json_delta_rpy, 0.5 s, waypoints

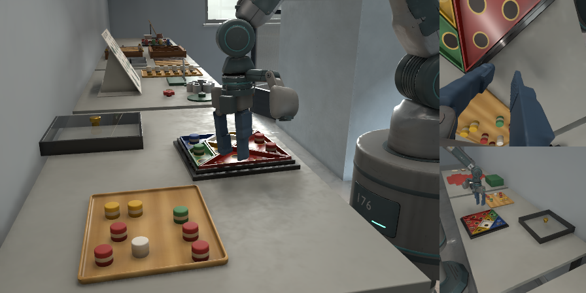R 463 -105 77, -4 7 -100, -42 90 8, 35. Base. Camera 854 653 394, -38 -86 -33, -91 41 0

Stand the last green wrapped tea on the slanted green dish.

{"arm": {"position": {"x": 171.9, "y": 120.0, "z": -13.7}, "rotation": {"roll": 0.4, "pitch": -0.5, "yaw": 0.0}}}
